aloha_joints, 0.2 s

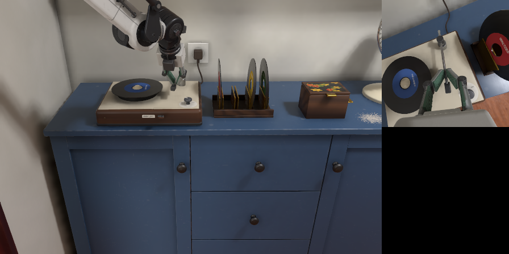R joints -21 55 133 20 66 -37, 816 381 117, 27 44 -85, 81 -59 -5, 7. Torso joints 379. Base. Camera 402 -642 538, 36 80 -48, 91 -42 -1
[-0.364, 0.965, 2.319, 0.354, 1.151, -0.643, 0.05, 0.379, 0.000, 0.000, 0.000]

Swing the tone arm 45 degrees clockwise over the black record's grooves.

[-0.388, 0.962, 2.331, 0.346, 1.151, -0.380, 0.04, 0.379, 0.000, 0.000, 0.000]
